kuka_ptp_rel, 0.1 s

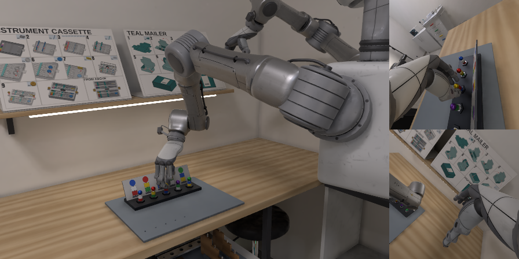R joints 102 65 -56 106 -95 97 -117, 545 -141 451, 0 0 -100, 100 0 0, 104, tips 9 -10 133, 25 112 135, 7 113 135, -11 113 131. L joints 108 19 -130 82 122 -77 173, 641 140 63, -1 0 -100, 36 -93 0, 19, tips 16 -33 135, 26 -68 135, 7 -68 136, -11 -44 72. Torso joints 746. Base. Camera -158 824 497, 67 -70 -23, -73 -69 -2

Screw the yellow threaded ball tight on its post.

L: GRIP(9.4)
L: SET_thumb({thumb_x 0.0, thumb_y -2.0, thumb_z 0.0})
L: SET_index({index_x 0.0, index_y 2.0, index_z 0.0})
L: SET_middle({middle_x 0.0, middle_y 3.0, middle_z 0.0})
